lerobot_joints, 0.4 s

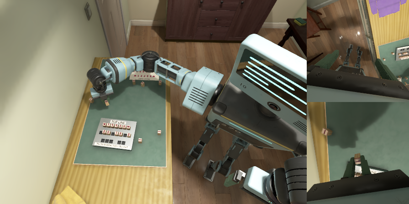R joints -38 74 75 86 -98 100 107, 283 -711 110, 1 0 -100, -80 60 -1, 17. L joints 152 6 -80 66 -58 115 -109, 432 10 446, 0 0 -100, 0 -100 0, 110. Torso joints 427. Base. Camera 596 -184 949, -46 -29 -84, -54 84 0
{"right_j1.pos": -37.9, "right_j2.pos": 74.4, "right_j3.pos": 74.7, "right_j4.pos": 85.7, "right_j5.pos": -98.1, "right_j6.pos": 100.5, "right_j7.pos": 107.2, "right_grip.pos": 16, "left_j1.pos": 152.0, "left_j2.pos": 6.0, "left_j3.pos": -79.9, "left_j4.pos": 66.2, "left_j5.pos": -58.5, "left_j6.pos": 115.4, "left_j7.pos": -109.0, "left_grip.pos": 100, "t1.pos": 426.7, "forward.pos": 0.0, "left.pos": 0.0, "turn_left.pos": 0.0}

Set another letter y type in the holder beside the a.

{"right_j1.pos": -38.3, "right_j2.pos": 89.7, "right_j3.pos": 65.3, "right_j4.pos": 80.9, "right_j5.pos": -90.3, "right_j6.pos": 91.9, "right_j7.pos": 74.3, "right_grip.pos": 0, "left_j1.pos": 152.0, "left_j2.pos": 6.0, "left_j3.pos": -79.9, "left_j4.pos": 66.3, "left_j5.pos": -58.4, "left_j6.pos": 115.4, "left_j7.pos": -108.9, "left_grip.pos": 100, "t1.pos": 426.7, "forward.pos": -0.1, "left.pos": 0.0, "turn_left.pos": 0.0}
